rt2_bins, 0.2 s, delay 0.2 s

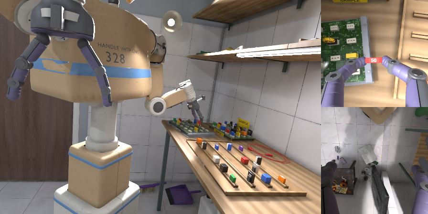R 241 -342 1139, 0 0 -100, 77 64 0, 126, tips 0 -74 146, 0 74 147. L 199 607 913, 35 39 -85, 76 -65 1, 22, tips 0 19 145, 0 -20 146. Base. Camera 546 -554 1204, -47 86 -19, 86 49 11

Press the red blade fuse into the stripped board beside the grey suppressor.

0 128 128 128 128 128 128 0 128 128 128 128 128 128 98 136 126 127 128 132 241 128 128 128 128 128 128 128 128 128
